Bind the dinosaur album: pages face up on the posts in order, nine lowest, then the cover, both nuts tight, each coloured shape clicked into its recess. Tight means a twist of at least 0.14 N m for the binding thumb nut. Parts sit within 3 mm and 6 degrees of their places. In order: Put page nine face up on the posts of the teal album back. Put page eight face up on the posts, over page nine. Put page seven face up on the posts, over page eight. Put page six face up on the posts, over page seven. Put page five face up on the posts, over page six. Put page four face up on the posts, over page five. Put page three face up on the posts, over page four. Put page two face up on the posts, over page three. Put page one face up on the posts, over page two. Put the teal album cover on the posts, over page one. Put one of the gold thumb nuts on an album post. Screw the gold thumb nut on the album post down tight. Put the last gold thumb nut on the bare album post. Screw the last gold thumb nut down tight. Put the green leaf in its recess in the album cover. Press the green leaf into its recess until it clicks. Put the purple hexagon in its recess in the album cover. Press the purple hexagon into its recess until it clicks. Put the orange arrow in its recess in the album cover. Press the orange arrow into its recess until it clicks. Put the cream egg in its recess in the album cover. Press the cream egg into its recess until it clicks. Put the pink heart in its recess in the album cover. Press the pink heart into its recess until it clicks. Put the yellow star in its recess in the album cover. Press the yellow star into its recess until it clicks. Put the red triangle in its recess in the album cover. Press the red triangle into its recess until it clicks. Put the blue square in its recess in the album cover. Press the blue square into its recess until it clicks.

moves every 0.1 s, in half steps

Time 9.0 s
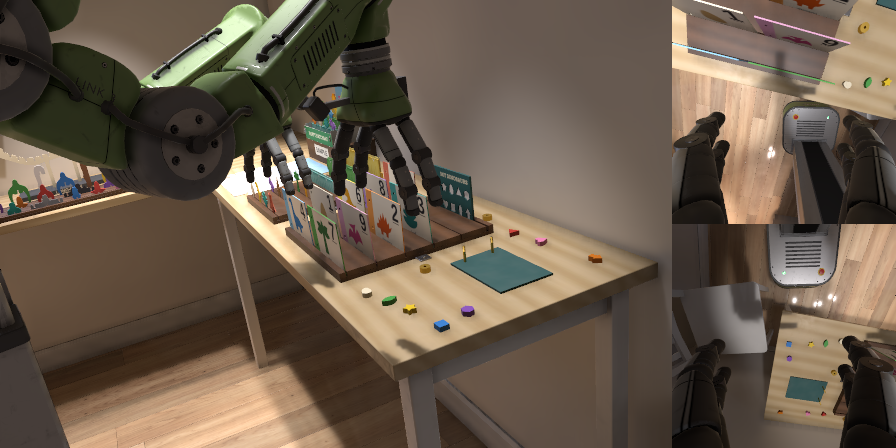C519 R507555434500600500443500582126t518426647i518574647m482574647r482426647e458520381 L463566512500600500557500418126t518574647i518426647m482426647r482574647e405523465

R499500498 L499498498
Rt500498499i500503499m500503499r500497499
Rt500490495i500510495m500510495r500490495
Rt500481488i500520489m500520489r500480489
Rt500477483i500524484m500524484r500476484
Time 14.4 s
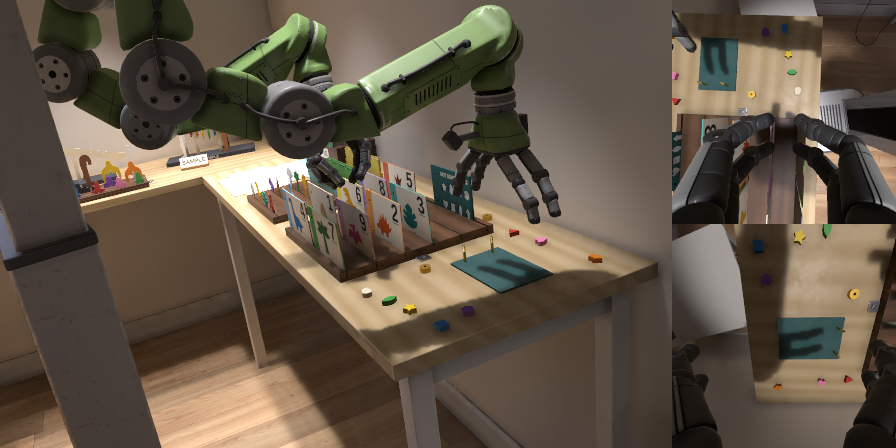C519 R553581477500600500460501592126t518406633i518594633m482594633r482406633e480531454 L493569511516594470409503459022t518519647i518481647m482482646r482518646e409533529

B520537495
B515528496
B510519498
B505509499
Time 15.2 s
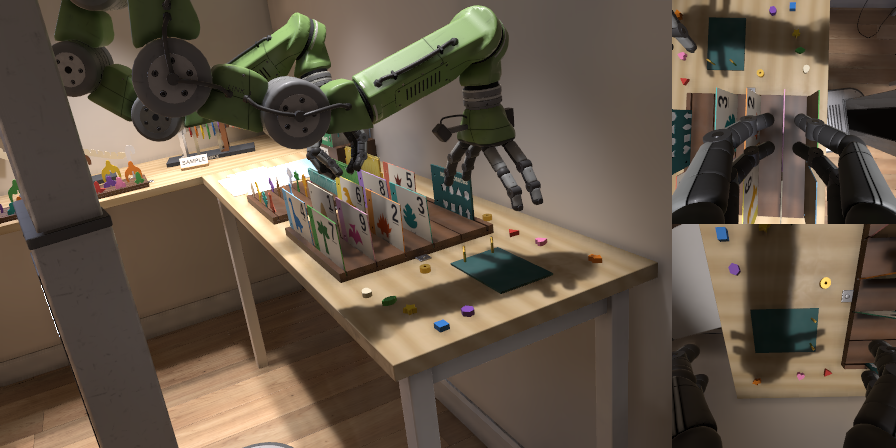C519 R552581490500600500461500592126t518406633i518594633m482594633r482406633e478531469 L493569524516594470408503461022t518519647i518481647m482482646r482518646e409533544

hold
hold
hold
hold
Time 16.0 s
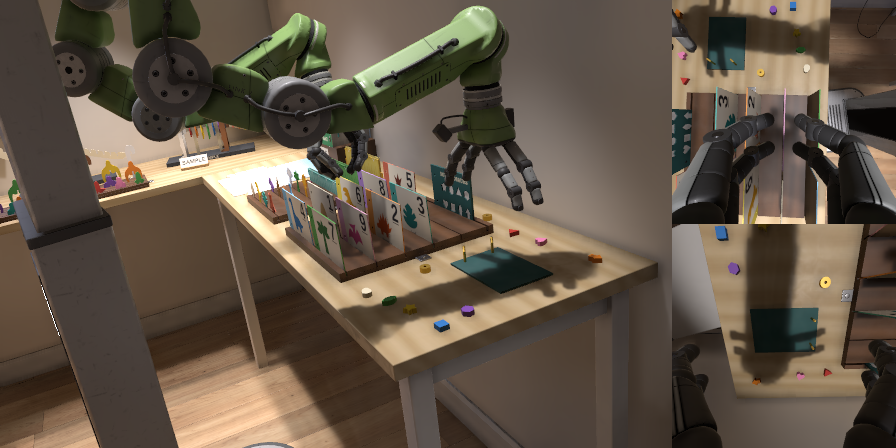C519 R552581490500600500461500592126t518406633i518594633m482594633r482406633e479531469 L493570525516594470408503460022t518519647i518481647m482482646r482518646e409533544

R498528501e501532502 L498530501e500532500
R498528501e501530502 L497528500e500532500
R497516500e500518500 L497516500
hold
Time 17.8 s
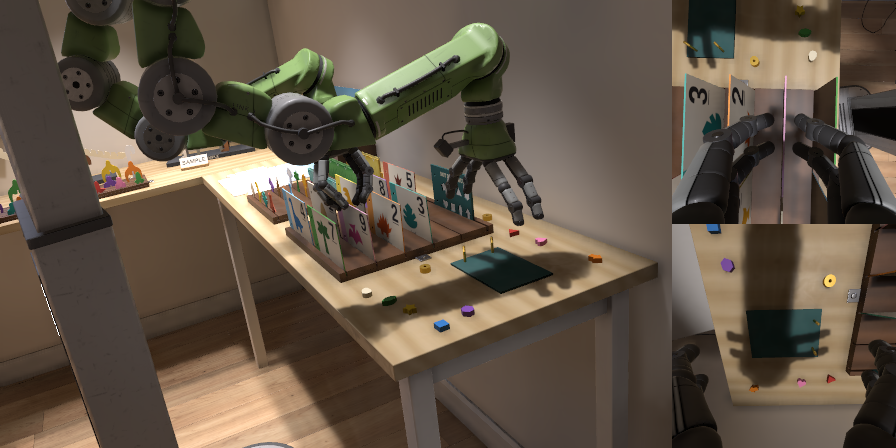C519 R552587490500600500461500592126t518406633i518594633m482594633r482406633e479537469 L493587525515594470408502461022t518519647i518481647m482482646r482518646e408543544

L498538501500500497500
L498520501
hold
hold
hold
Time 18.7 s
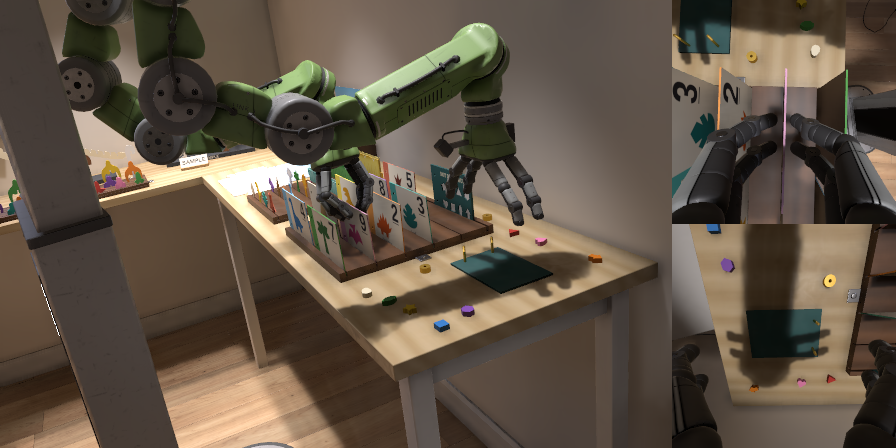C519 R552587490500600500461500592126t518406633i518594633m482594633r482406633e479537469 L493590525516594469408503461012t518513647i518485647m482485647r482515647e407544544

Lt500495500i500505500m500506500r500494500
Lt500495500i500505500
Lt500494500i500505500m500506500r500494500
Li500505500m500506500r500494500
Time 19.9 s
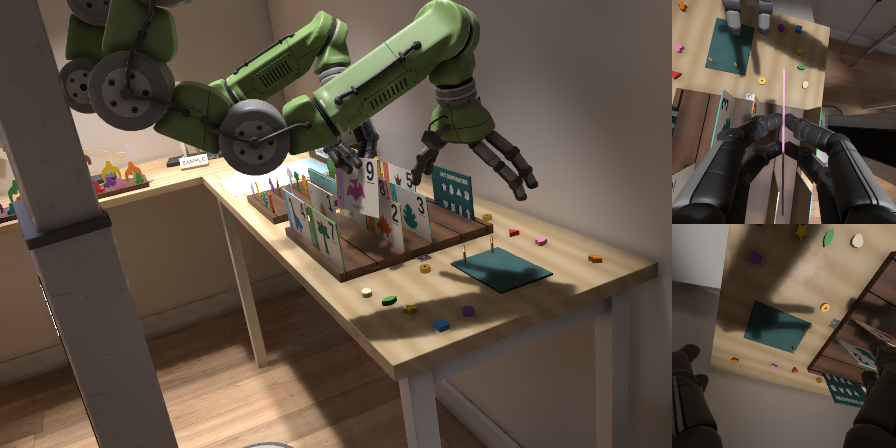C519 R543574484510598518426495567126t518406633i518594633m482594633r482406633e463536462 L498568524509590458414485451000t518505646i518493646m482494646r482506646e421530546

R467446488519442485500 L586454511464468532500e605450529
R487448531514450486500 L599480515462466533500
R504452576513462490500 L606494518462466533500
R516470600508476494500 L607502519462466530500
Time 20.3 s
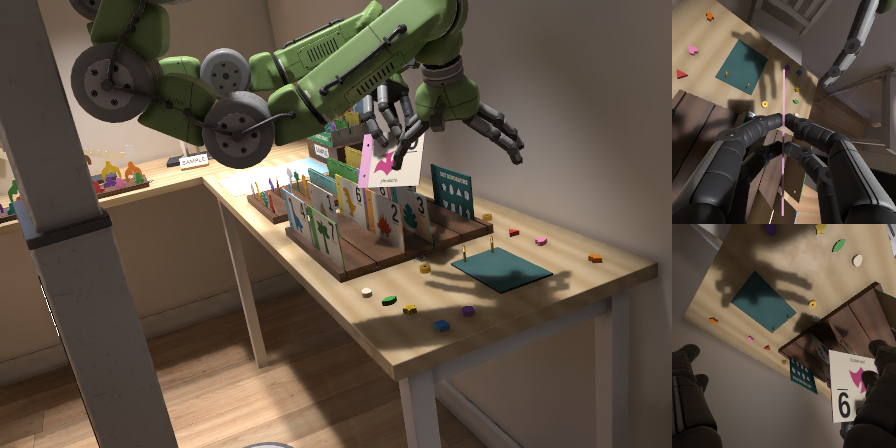C519 R539562490510593535405499531126t518406633i518594633m482594633r482406633e462532461 L520558526500575433438448441000t518505646i518493646m482494646r482506646e445519553

R521488596506486495500 L603504517464468529500
R512508567 L587504513470472524500
R505520532e508506507 L567502508477476519500e568470528
R500526513 L558504502478476517500
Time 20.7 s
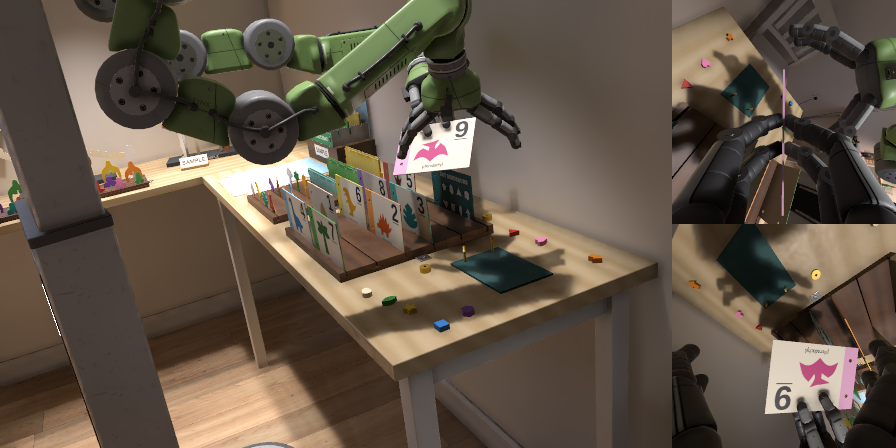C519 R543563505510592538403500524126t518406633i518594633m482594633r482406633e466533464 L540558529502557418462424447000t518505646i518493646m482494646r482506646e464509561

R496520508 L542506482477476519500
R498508504e501502502 L523508451475472523500e508526491
R498502501e507506502 L504514435475474523500
L490512439480482516500
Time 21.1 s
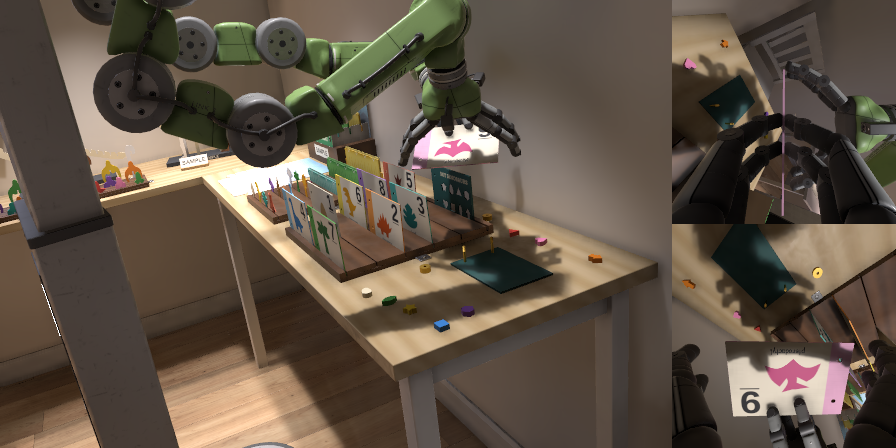C519 R543566506510592538403500525126t518406633i518594633m482594633r482406633e466535464 L547559521509542410485411457000t518505646i518493646m482494646r482506646e468512560

L485504458489490509500
L488502482495494504500
hold
hold
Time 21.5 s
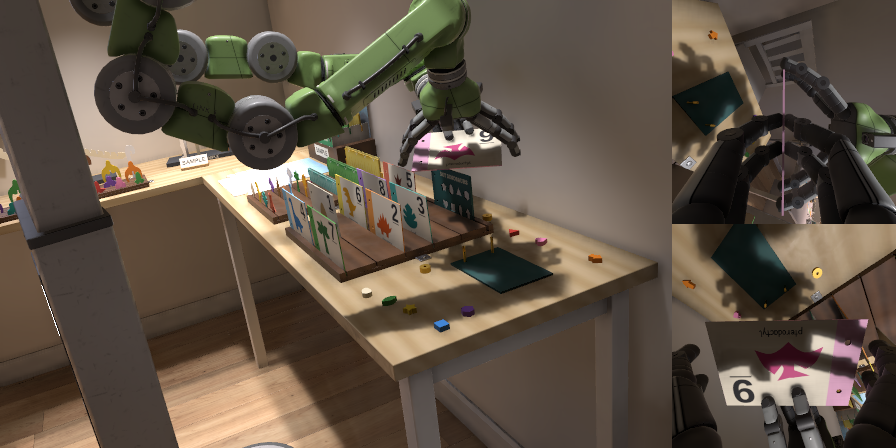C519 R543566506510592539403500525126t518406633i518594633m482594633r482406633e466535464 L545559515512538408491408461000t518505646i518493646m482494646r482506646e464516558

L498500501
hold
hold
hold
hold
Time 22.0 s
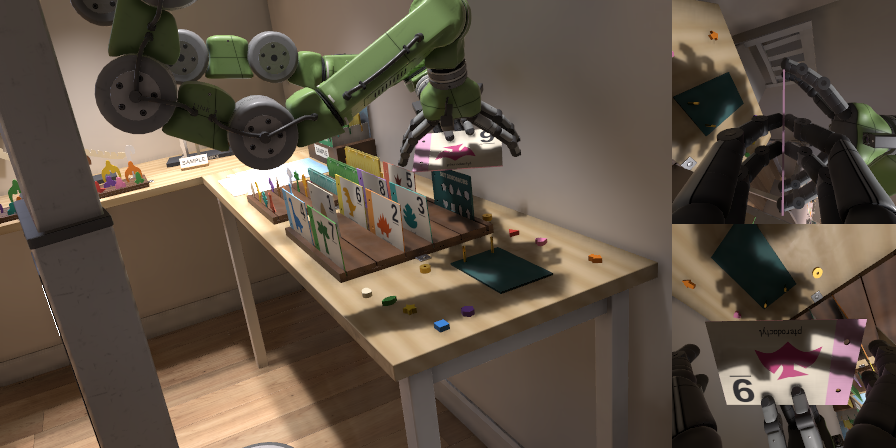C519 R543566506510592539403500525126t518406633i518594633m482594633r482406633e466535464 L545560515512538408490408461000t518505646i518493646m482494646r482506646e464516558

R496498501500498500500 L494498499
hold
R497498500
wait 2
R494496499498502501500t500504503i500497502m500497502r500503502 Li500520489r500482491
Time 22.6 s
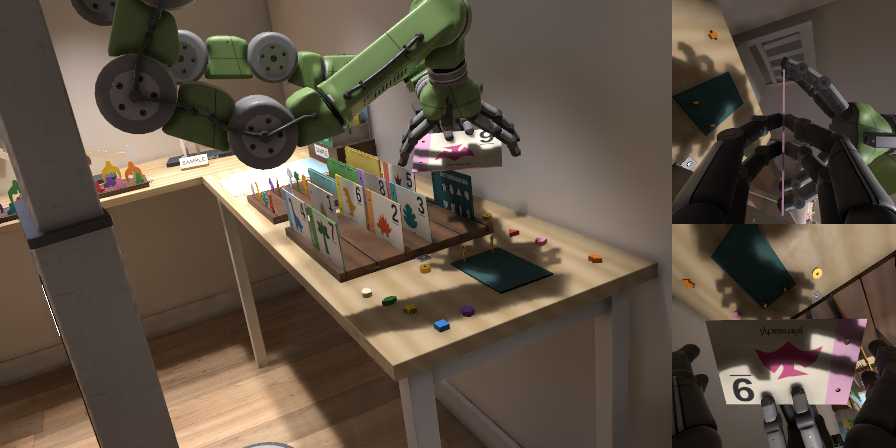C519 R543566506510592539403500524126t518406633i518594633m482594633r482406633e466535464 L545560515512538408490408461000t518505646i518493646m482494646r482506646e464516558

R493496498500502503500t500510507i500491506m500491506r500509506
R493498498t500513509i500488508m500488508r500512508
Rt500512508i500489508m500489508r500511508
Rt500510507i500488508m500488508r500512508
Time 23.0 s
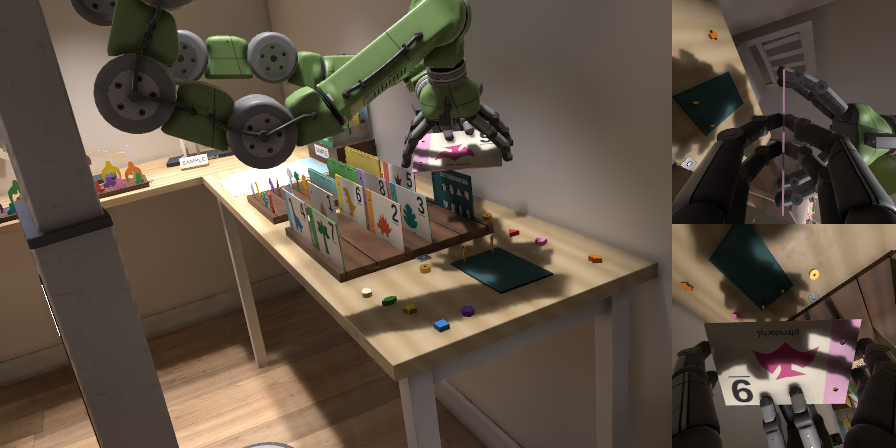C519 R542565505509592539403499525126t518418642i518584640m482584640r482416640e466535464 L545560515512538408490408461000t518505646i518493646m482494646r482506646e464516558

Rt500501501i500488506m500488506r500512506
Rt500498498i500497501m500497501r500502501
Rt500503500i500492503m500491503r500508503
Rt500510503i500486505m500485505r500517506 Lt500489494i500515492m500515492r500486493
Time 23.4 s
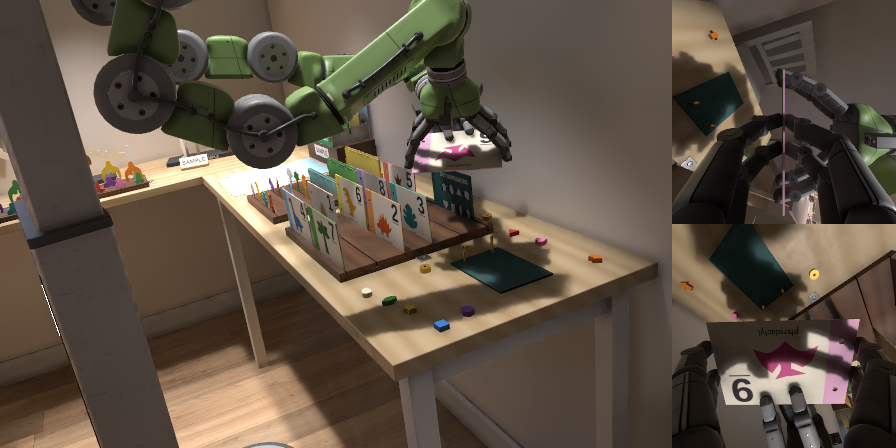C519 R542565505509592539403499525126t518417642i518581643m482581642r482417642e466535464 L545560515512538408490408461000t518505646i518493646m482494646r482506646e464516558

Rt500514506i500481507m500481507r500522508 Lt500496498i500505498m500505498r500495498
R498502501t500512505 L496500501t500501500i500499500m500499500r500501500e501506502
Rr500521507e504502502 L496502501t500501500i500499500m500499500e501512502
R496502498m500481507r500520507e503498500 L495500504t500502500i500499500m500499500r500502500e500510503
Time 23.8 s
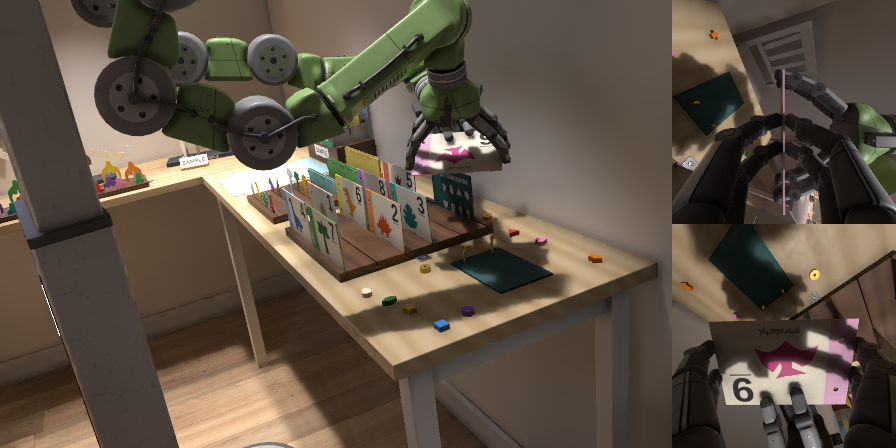C519 R542566505509592539403499525126t518420643i518580643m482580643r482420643e466535464 L545560515512538408490408461000t518507646i518491647m482491647r482507646e464518558

R493506485 L493488523t500502500i500498500m500498500r500502500e499498511
R491516469498504501500 L489482547502502499500t500506500i500495500m500495500r500506500e500490523
R493524469495512504500 L475482571510510490500t500511500i500490500m500490500r500510500
R500530474492520506500 L462490587519518482500i500492500
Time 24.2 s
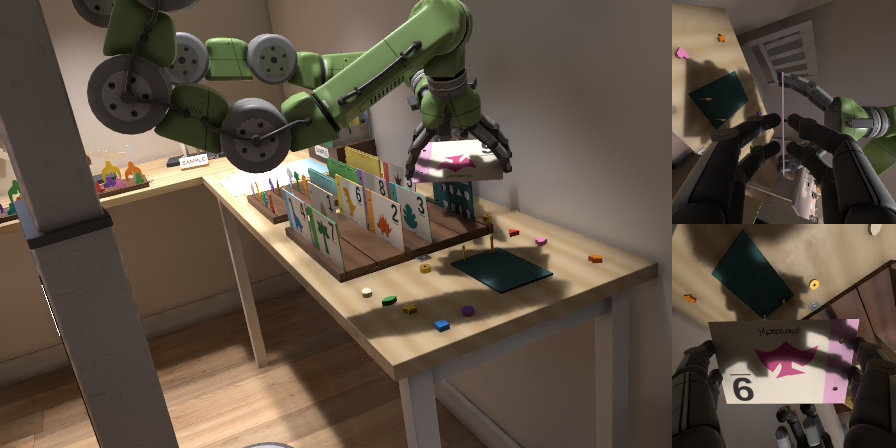C519 R541569500509592537404498529126t518420643i518580643m482580643r482420643e464536463 L543558524511540409487410459010t518513646i518487646m482487647r482512646e463517562

R507534479489530509500 L451502586530526473500m500494500
R512536483486536508500 L443516576536532468500r500503500
R513538487485538510500 L442522569539536466500i500499500
R514538489486540511500 L442522569541536468500
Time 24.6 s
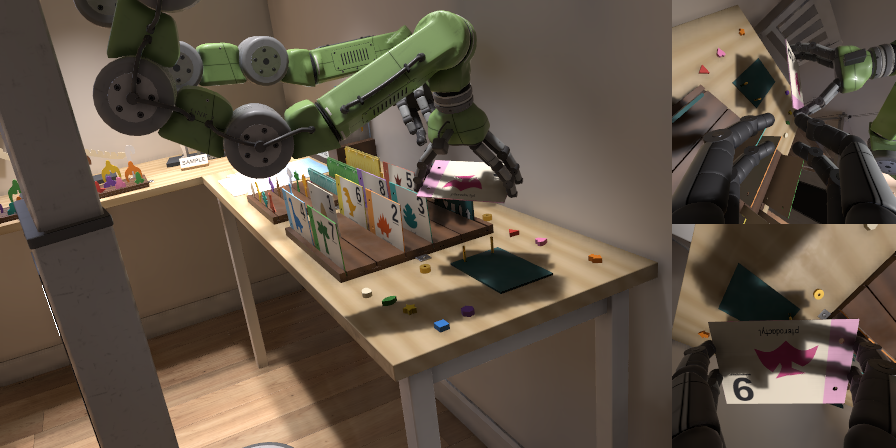C519 R544577496510596526414495551126t518420643i518580643m482580643r482420643e465538463 L532561541504560420458428445021t518519646i518481647m482481647r482518646e457518566

R517538489486540511500 L440522569541536468500
R517536489486540511500 L440522569539536466500
R515536490486540511500 L441522567539536466500
R515538490485540510500 L440522569539536466500
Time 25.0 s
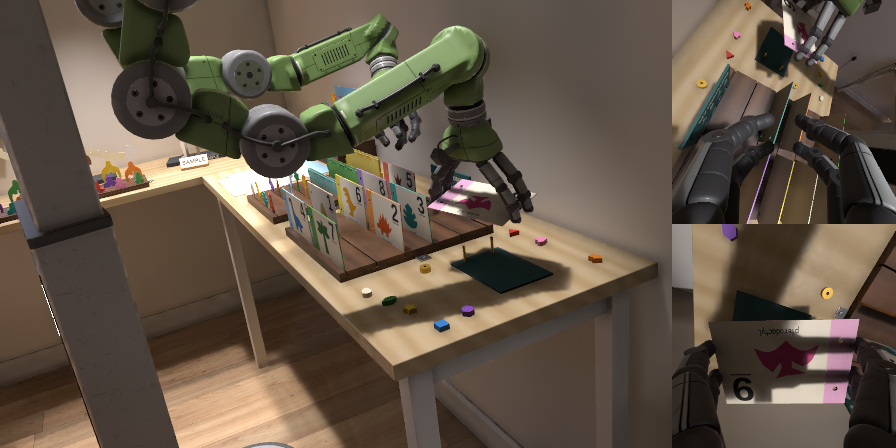C519 R548586493507599513434495575126t518420643i518580643m482580643r482420643e470539466 L520566557504580440430459442022t518519646i518481647m482481647r482519646e447524565

R515540490485538510500t500512504i500482506 L440524569542536466500
R514540489486536511500 L441528567541534468500
R511542491491528507500 L448540560536530471500
R506544495493518503500 L456556548528526478500
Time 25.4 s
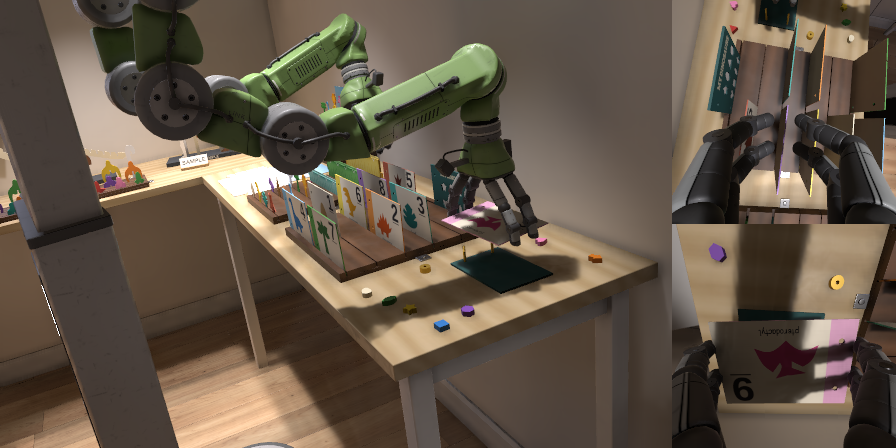C519 R551595491501600502456499590126t518420643i518580643m482580643r482420643e477540468 L509573571513592463411494454022t518519646i518481647m482481647r482519646e433535562

R503544498496512501500 L473566527517516486500
R502540499498506501500 L487566510
R499536498500502500500 L495560504502502499500
R499528498 L498548501
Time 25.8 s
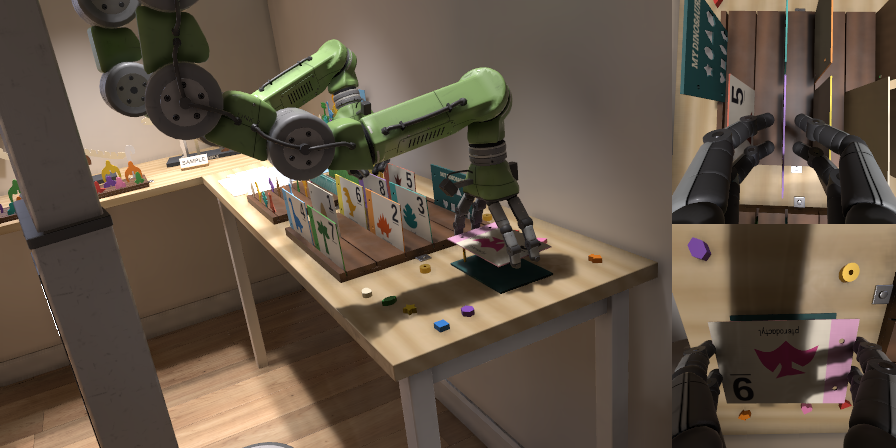C519 R552604491500600500461500592126t518420643i518580643m482580643r482420643e478543469 L505587575516594469408503461022t518519646i518481647m482481647r482519646e428544560

R499514498 L499526498502500499500
R497504500 L498508497
hold
Rt500513505i500483506m500482506r500519506
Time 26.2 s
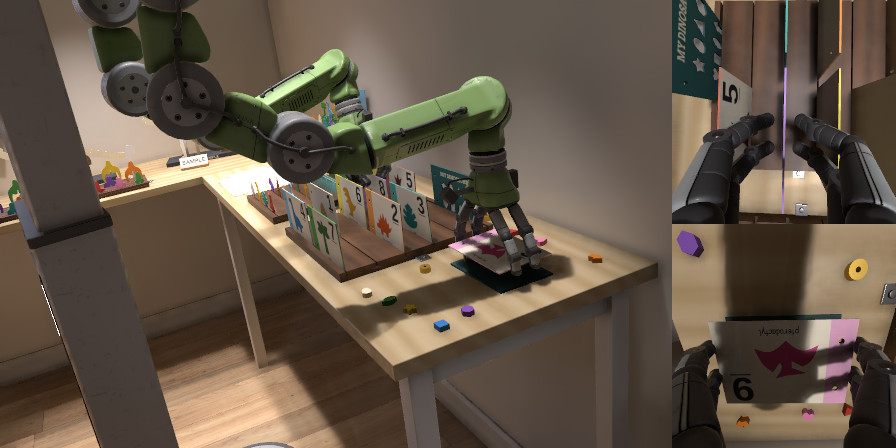C519 R552607491500600500461500592126t518420643i518580643m482580643r482420643e478544468 L505591575516594469408503461022t518519646i518481647m482481647r482519646e427545560

hold
hold
R500498500 L500498500
L500498500
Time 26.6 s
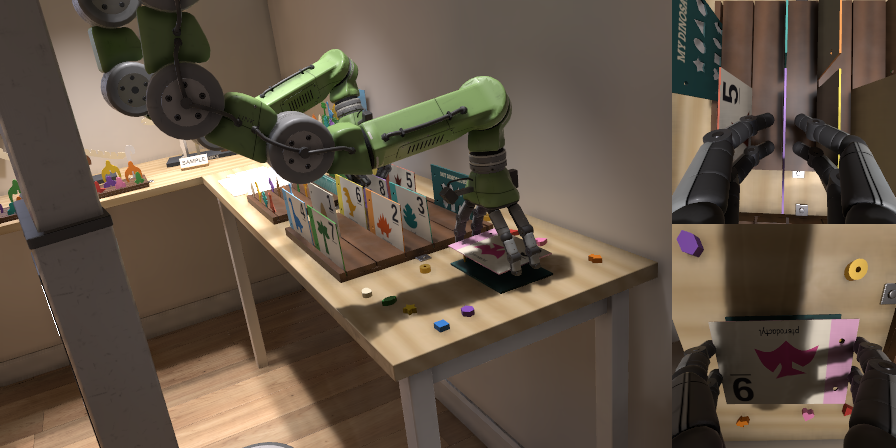C519 R552607491500600500461500592126t518420643i518580643m482580643r482420643e478543469 L505591575516594469408503461022t518519646i518481647m482481647r482519646e427545560

hold
R499500498
hold
hold
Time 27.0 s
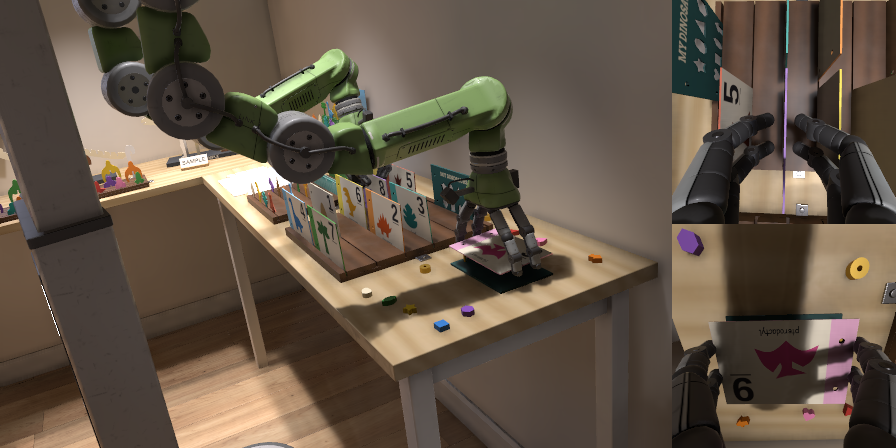C519 R552607490500600500461500592126t518420643i518580643m482580643r482420643e478543468 L506591575516594469408503461022t518519646i518481647m482481647r482519646e427545560

R498498501497500502500t500514505i500481507m500480507r500520507 L497498500501500502500t500495500i500505500m500505500r500496500
R498500501495500507500 L497498500500498503500
R500500500495500507500 Li500505500m500505500r500496500
R500502500 L497500500500500500500t500495500i500505500m500506500r500495500
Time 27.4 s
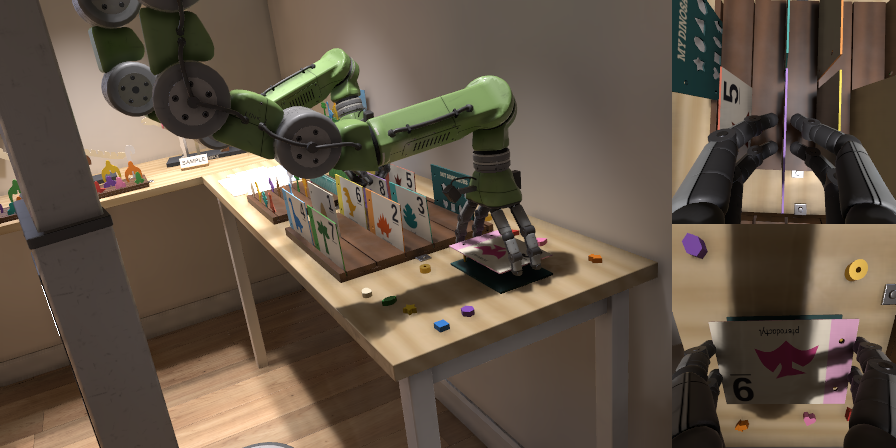C519 R552607491496600497461501592126t518420643i518580643m482580643r482420643e480542470 L505591575515594469408502460012t518514646i518486647m482486647r482515646e428545560

Lt500495500i500505500m500506500
R497500500 Li500505500m500506500r500495500
R494500499 Lt500495500i500505500m500506500r500495500
Lt500495500i500505500m500506500r500495500
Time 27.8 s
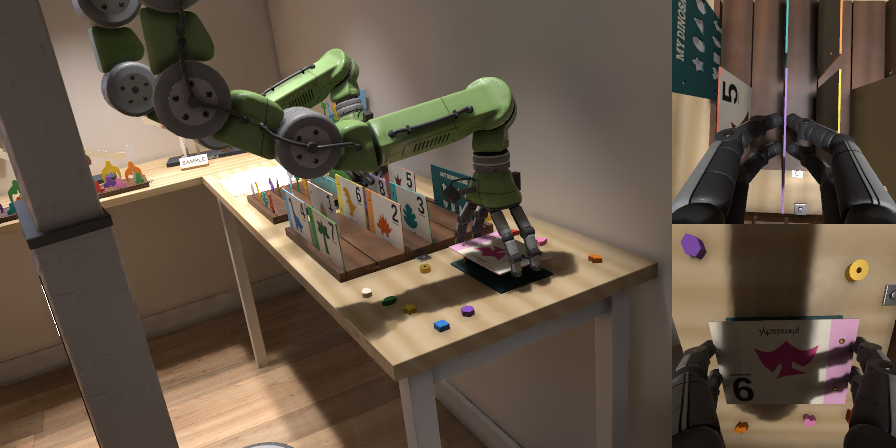C519 R552608491496600497461501592126t518420643i518580643m482580643r482420643e480542470 L505591575516594469408502461001t518509647i518491647m482492647r482510647e428545560

R498500497 Li500505500r500495500
Lt500501500m500501499r500495500
R499502498 Lt500495497i500508496m500510495r500493497
R498504501t500515505i500481506 Lt500489494i500514492m500517491r500486492
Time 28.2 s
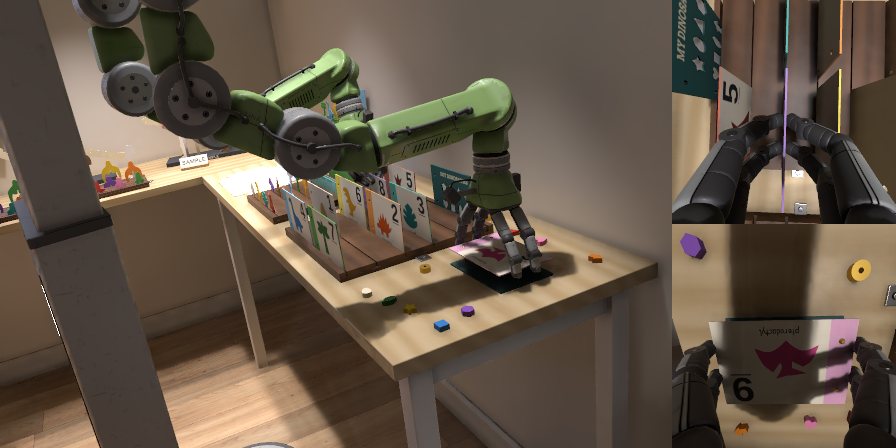C519 R552608490496600497461501592126t518420643i518580643m482580643r482420643e480543470 L505591575516594469408502461000t518508647i518494647m482493647r482507647e428545560

Lt500485492i500519489m500522488r500481489
Lt500486493m500521489
R500498500
hold
Re502488499 L499494498m500520490e503488500
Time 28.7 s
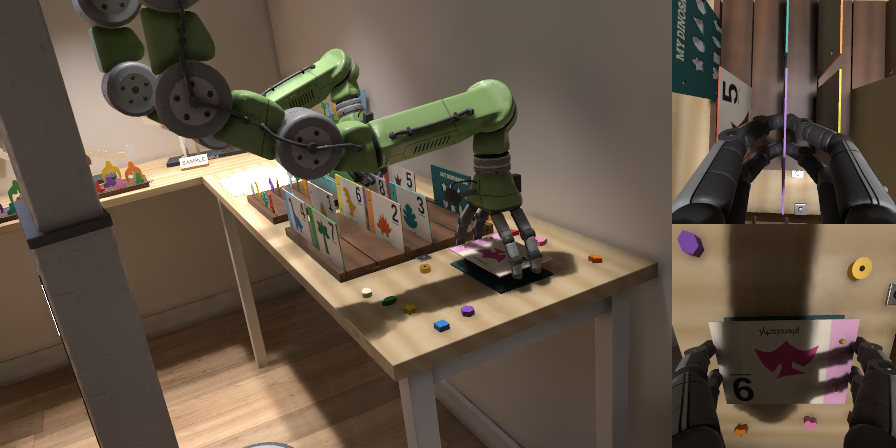C519 R552609490496600497461501592126t518420643i518580643m482580643r482420643e481543470 L505591575516594469408502461000t518507646i518494646m482494646r482507646e428545560

R497504500 L499474498
R498508501 L497452500
R497508500 L497426500
R497500500 L498408501
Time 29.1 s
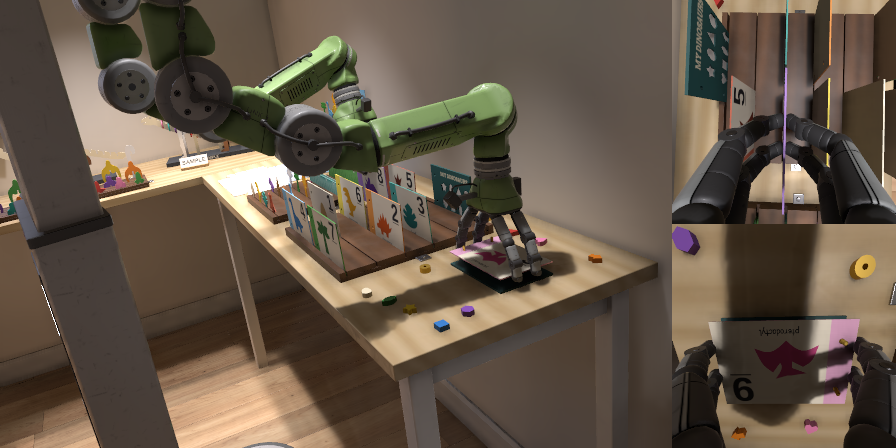C519 R552610491496600497461501592126t518420643i518580643m482580643r482420643e481542470 L505584575516594469408502461000t518507646i518494646m482494647r482507646e428540560

R496498498 L499418498
R498500497 L499440498
R499510498 L497468500
R498518501 L498488501
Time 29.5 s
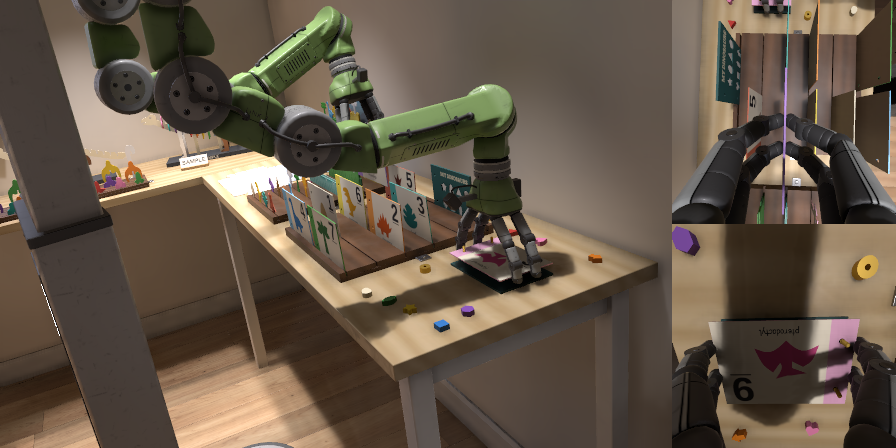C519 R552611490496600497461501592126t518420643i518580643m482580643r482420643e481542470 L505568575516594470408503461000t518507646i518494646m482494647r482507646e430533561

R498512501
hold
hold
hold
hold
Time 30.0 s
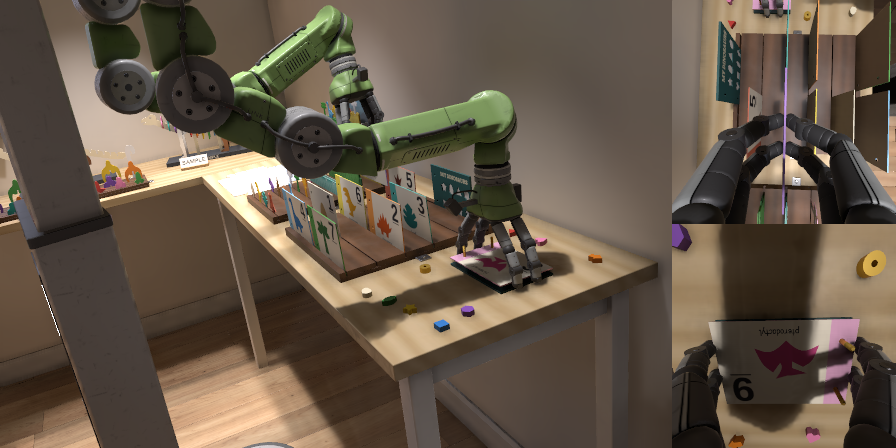C519 R552613490496600497461501592126t518420643i518580643m482580643r482420643e481542470 L505568575515594469408502461000t518507646i518494646m482494647r482507646e430533561

Rt500512504i500487505m500485505r500515505 L501486494497498502500
Rt500504502i500496502m500495502r500505502 L505472491494496505500
Rt500499500i500501500m500501500r500499500e503502500 L512470483491492507500e518458503
Rt500498499i500501499m500501499r500498499e503504500 L516478475487486513500e522454505
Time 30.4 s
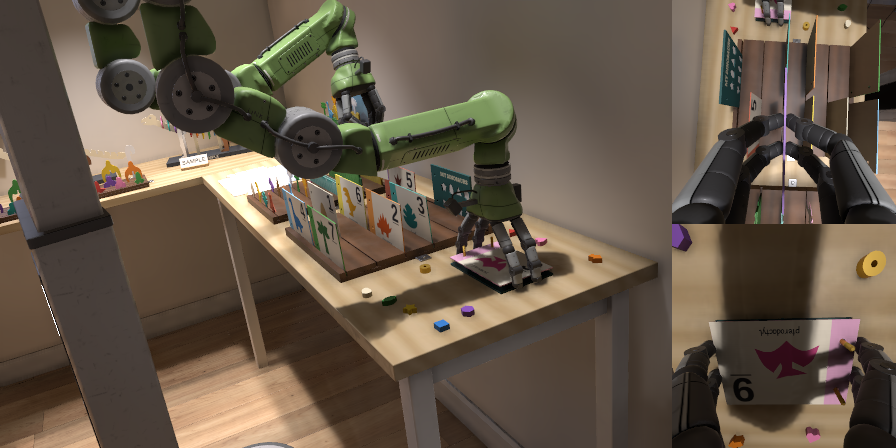C519 R552613490496600497461501592126t518420643i518581642m482581642r482419642e481543470 L506564574514593467409499459000t518507646i518494646m482494647r482507646e432528562

Rt500498499i500501499m500501499r500498499 L521484465481482518500
R497494500t500498498i500502498m500502498r500498498 L528490458475480520500
R498472501t500494495i500506496m500506496r500494496 L531492455473476521500
R498444501502498499500t500488491i500512492m500512492r500489492 L531496452472476522500
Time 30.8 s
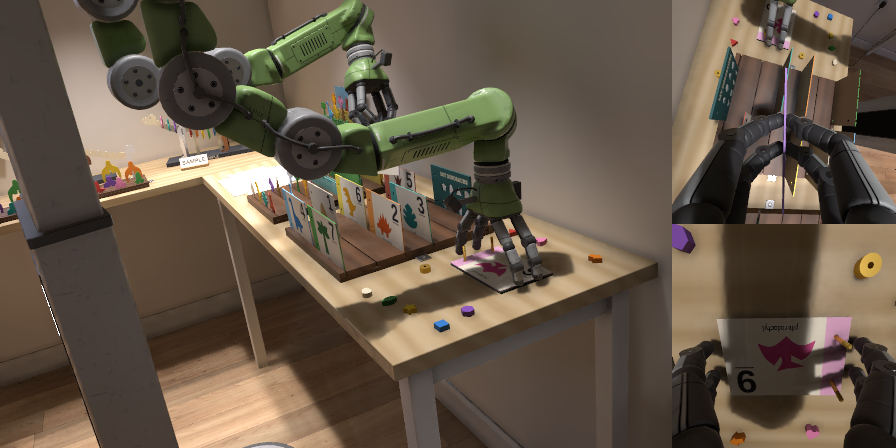C519 R552610491497600497461501592126t518416640i518584640m482584640r482416640e480543470 L513562564506588452419476447000t518507646i518494646m482494647r482507646e439519563

R493414503505488496500i500510494m500510494 L533498451472476522500
R486396508509476493500 L533498451473476521500
R481396515516462488500 L534500450473476521500
R478406520519450485500i500501499 L538504444473476521500e541500503
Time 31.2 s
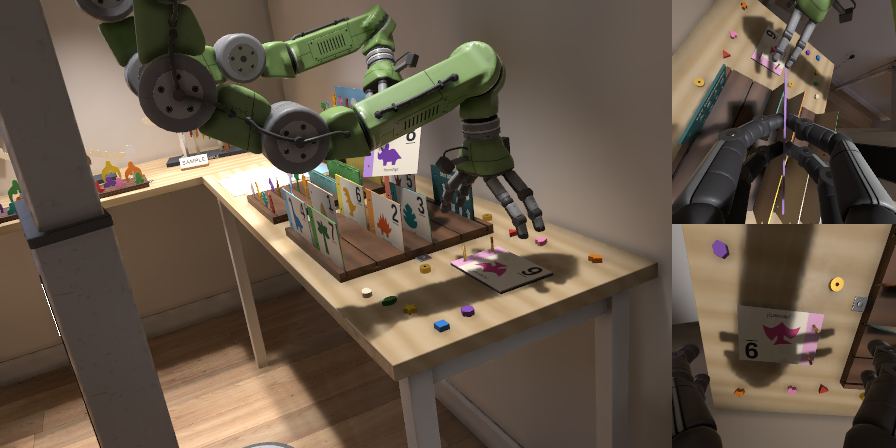C519 R550591493503600504447498585126t518406633i518594634m482594634r482407634e475539468 L521561553501577436435452441000t518507646i518494646m482494647r482507646e448514565

R475412523520444484500 L549510433467472526500e547504501
R475414523522444483500 L558514423462466530500e551508500
R477414523523444484500e477472487 L563516416461464534500e550512496
R477418523523444484500e484468490 L563516412461464534500e545514489
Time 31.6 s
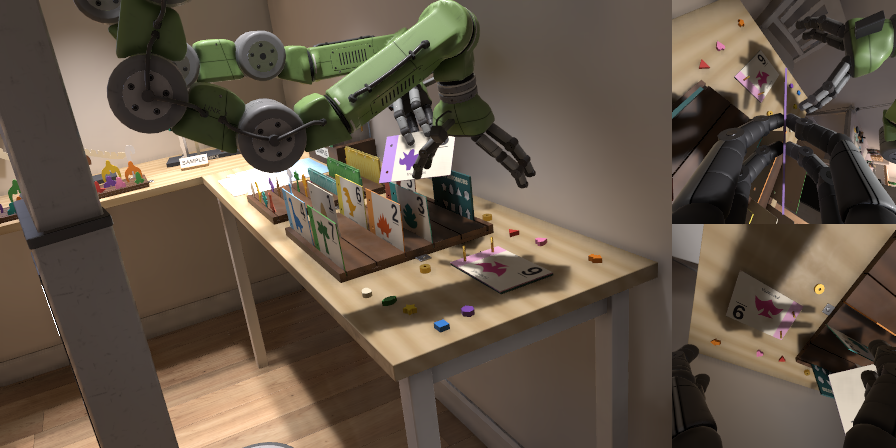C519 R546572498510597522417496556126t518406633i518594634m482594634r482407634e468536465 L533564537502558418463425446000t518507646i518494646m482494647r482507646e459515564

R479428525520446484500 L558502410464466529500e536506481
R481450528519452485500 L550490412469470525500
R490490526514470492500e502496499 L534476427478478515500e509516473
R497524522e500498500 L517474448488488507500e495520478
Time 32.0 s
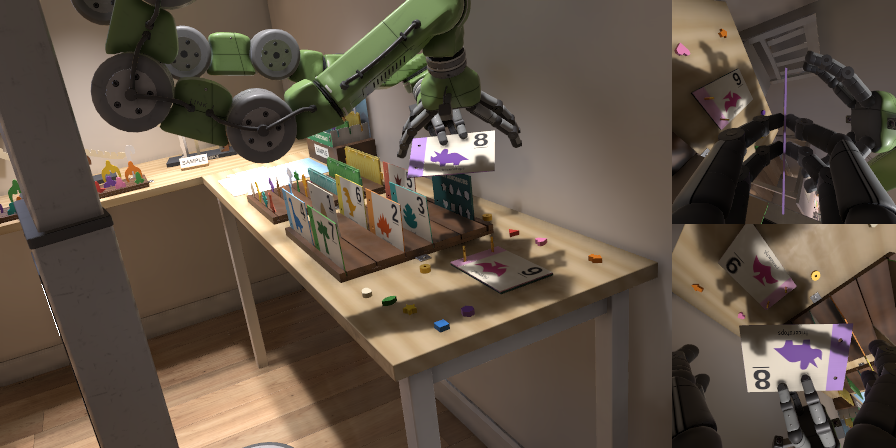C519 R543562504510592538403500525126t518406633i518594634m482594634r482407634e466533464 L544562518510539409488409460000t518507646i518494646m482494647r482507646e465516559

R498526514 L504484473
hold
R498500501499500498500 L497498500500498500500
hold
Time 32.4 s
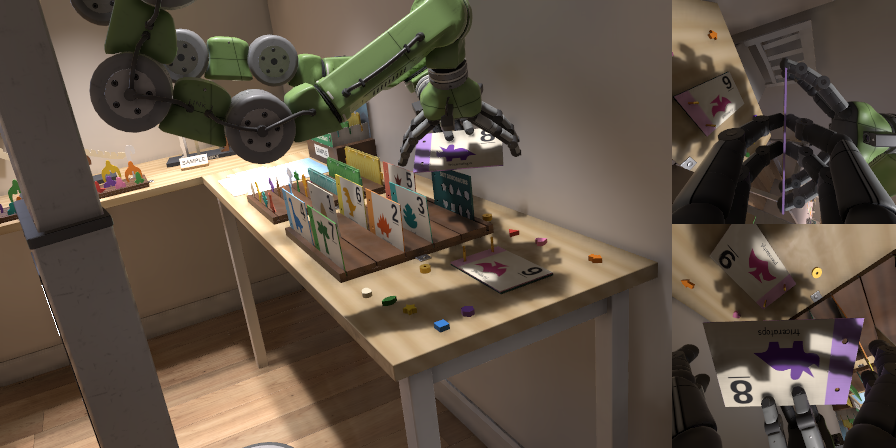C519 R543566506509592539403500524126t518406633i518594634m482594634r482407634e466533464 L545560515512537408490408461000t518507646i518494646m482494647r482507646e464518558

L496498501
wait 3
R497498500 L496498501
hold
hold
R496498498t500506505i500495504m500496503r500506505 L496498501
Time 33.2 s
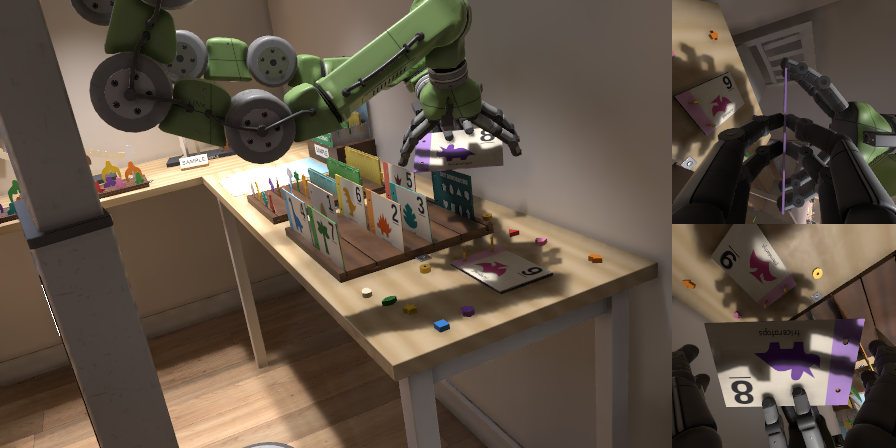C519 R543566506510592538403500524126t518406633i518594634m482594634r482407634e466533464 L545560515512537408491408461000t518507646i518494646m482494647r482507646e464518558

R495496497502498499500t500511509i500489508m500490507r500512509
Rt500512509i500489508m500490507
Rt500512508i500491506m500491505r500512507
Rt500512506i500489506m500490506r500513506
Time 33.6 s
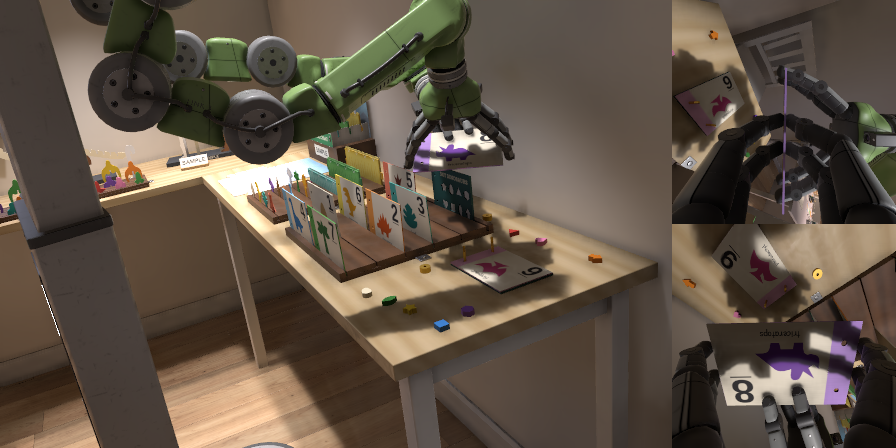C519 R543565505510591539403500524126t518418642i518584641m482585640r482418642e465533464 L545560515512537408491408461000t518507646i518494646m482494647r482507646e463518558

Rt500510504i500486505m500486506r500502501
Rt500499499i500494503m500496502r500504502
Rt500503500i500487505m500489504r500512504
Rt500510504i500481507m500484506r500522508 Lt500490496i500513494m500515493r500486493
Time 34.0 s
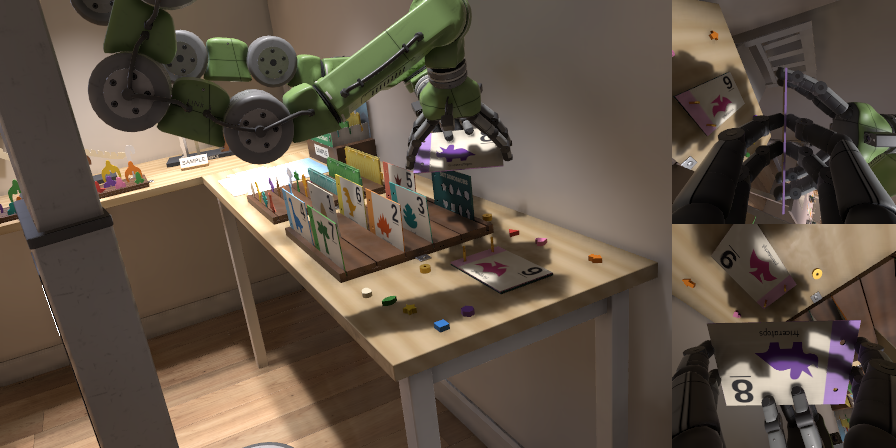C519 R543565505510591539403500524126t518419642i518582642m482582642r482419643e465533464 L545560515512537408490408461000t518507646i518494646m482494647r482507646e464518558

Rt500513505i500479508m500482507r500524508 Lt500497499i500505498m500505498r500495498
R496502501i500480507m500482506 L496500501t500501500i500499500m500499500r500501500
Lt500501500i500499500m500499500r500501500
R497504500r500522507 L495500504t500502500i500498500m500499500r500502500
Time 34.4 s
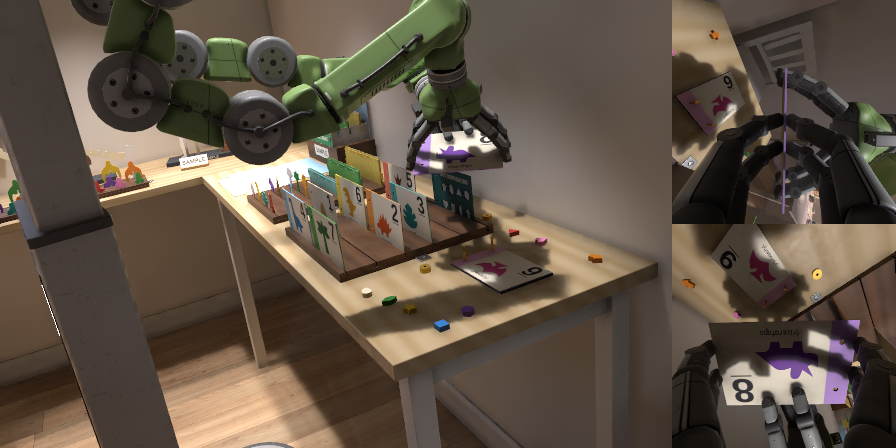C519 R543566505510591539403500524126t518421643i518581643m482581642r482420643e465533464 L545560515512537408491408461000t518508646i518492647m482492647r482508646e463518558

R494510487500502500500 L495490522t500502500m500498500r500502500
R492516471498504501500 L487482544502502499500t500506500i500494500m500493500r500506500
R494522467495512504500e493516495 L460482550511510488500t500509500i500490500m500488499r500509500
R500528472492520506500e499520498 L434490542522520480500r500509500
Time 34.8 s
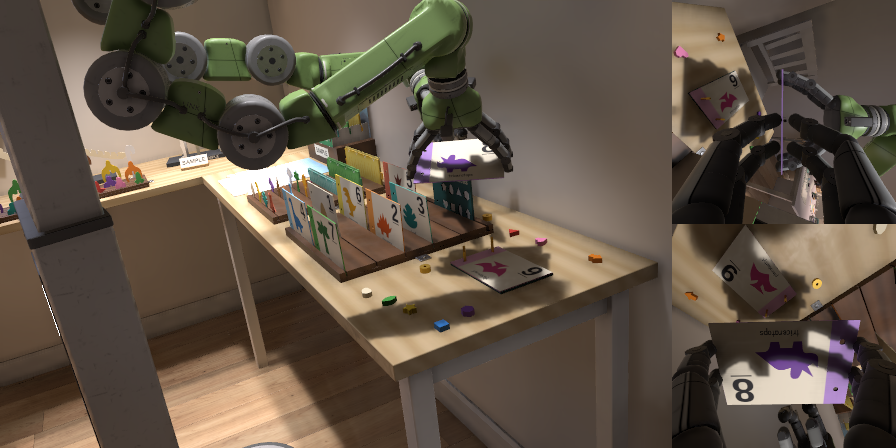C519 R542568501510592538403499526126t518421643i518581643m482581642r482420643e463535463 L543558521512539409489409460007t518512646i518489647m482488647r482511646e461518561

R507532479489530509500 L417506521532528472500t500505500m500494499e442534488
R510536484487536510500 L408516500536534468500m500498500e433546474
R512538486486540511500 L402522486539536469500
R514538486484540512500 L403522485541536468500
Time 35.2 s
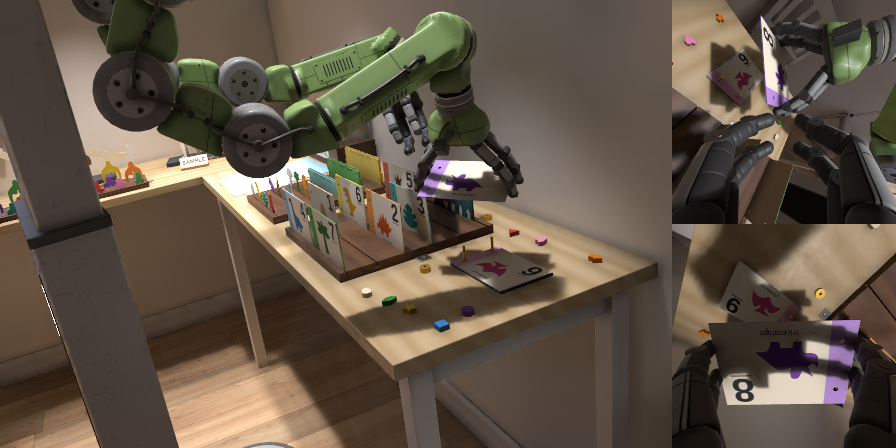C519 R544577496511596527414495551126t518421643i518581643m482581642r482420643e465538463 L523561525504561421458429443021t518519647i518482647m482480646r482519646e446527556

R517538489484540512500 L403524485539536466500m500501500
R515538490486540511500 L402524486538536467500
R515536490486540511500 L402524486539536469500
R514536489486540511500 L402524486539536469500
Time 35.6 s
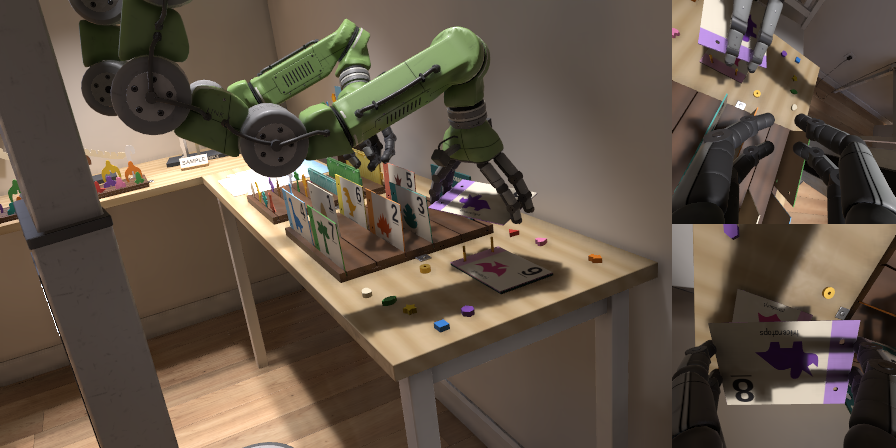C519 R548586493507599513434495575126t518421643i518581643m482581642r482420643e470539465 L503567522504581441429461441021t518519647i518481647m482481646r482519646e426535548

R515538490485538510500 L402524486539536469500
R515540490485536510500 L402526486538536467500
R511542491489528509500 L413540487534532473500
R506544495494520505500t500512504i500481507m500484506 L428556491527526479500
